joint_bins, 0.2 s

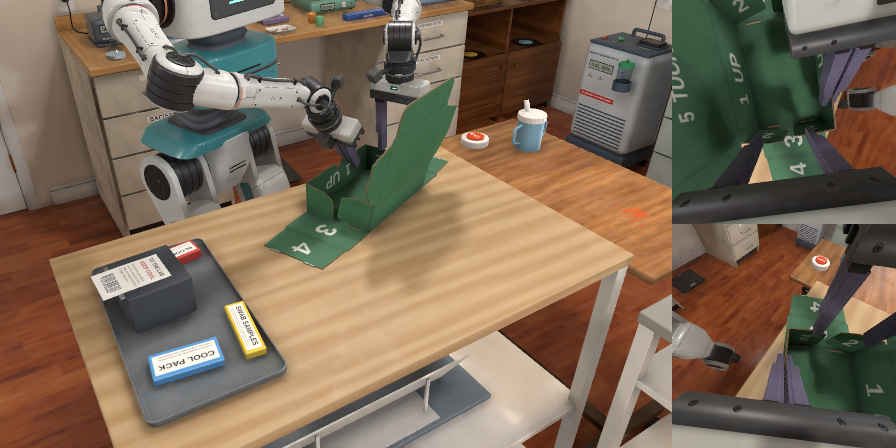R joints 77 27 -104 102 86 -39 -20, 397 61 50, -2 58 -82, 100 3 0, 3. L joints 77 29 -86 92 77 -87 -27, 487 117 87, 4 0 -100, -100 -1 -4, 78. Torso joints 375. Base. Camera 1142 -991 695, -51 67 -54, 80 60 -1

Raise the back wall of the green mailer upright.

128 128 128 128 128 128 128 0 126 127 127 133 126 129 133 155 128 128 128 128
